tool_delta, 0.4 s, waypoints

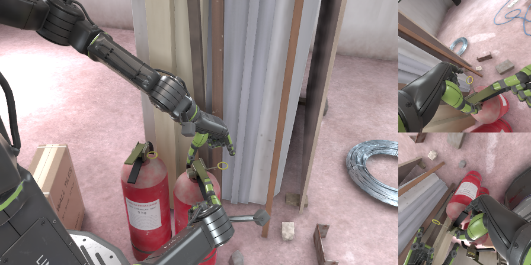R 28 664 615, -10 7 99, 3 100 -7, 33, tips 15 9 124, 15 71 124, 6 43 71, -10 40 63, -21 39 57. L 37 609 694, -1 100 1, -95 0 -31, 69, tips 15 10 123, 15 -104 124, 6 -44 74, -10 -40 66, -22 -39 60. Camera 1060, 1 61 79, 100 -1 0

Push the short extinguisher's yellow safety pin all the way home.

R499509499499500500479t503537492i505469489m500500495r500500495l501501497 L500500500500500500501t500501500i500501500m500500500r500500500l500500500
